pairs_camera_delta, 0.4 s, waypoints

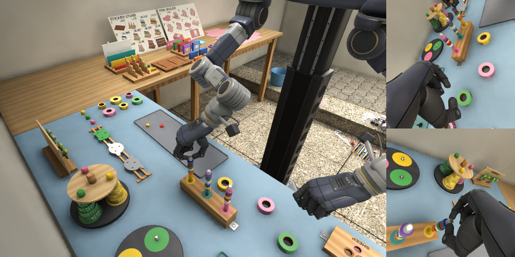R -10 93 690, -3 79 61, -99 8 -15, 2, tips 18 34 106, 19 57 108, 6 45 63, -10 42 56, -22 42 51. L 296 198 562, -3 78 62, 99 9 -7, 11, tips 18 -29 106, 17 -65 108, 7 -44 74, -10 -40 66, -22 -39 60. Base. Camera 1444, 0 -79 -62

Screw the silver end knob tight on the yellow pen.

R: position x=+3 y=-1 z=+1 rotation rx=+0.2 ry=+27.1 rz=+20.9 grip=-2 thumb thumb_x=+0 thumb_y=+3 thumb_z=-1 index index_x=+1 index_y=-4 index_z=-2 middle middle_x=+0 middle_y=+0 middle_z=+0 ring ring_x=+0 ring_y=+0 ring_z=+0 little little_x=+1 little_y=-1 little_z=+1 | L: position x=+0 y=+0 z=+0 grip=+1 thumb thumb_x=+0 thumb_y=+0 thumb_z=+0 index index_x=+1 index_y=+0 index_z=+0 middle middle_x=+0 middle_y=+0 middle_z=+0 ring ring_x=+0 ring_y=+0 ring_z=+0 little little_x=+0 little_y=+0 little_z=+0 | base forward=+0 left=+0 turn_left=+0.0
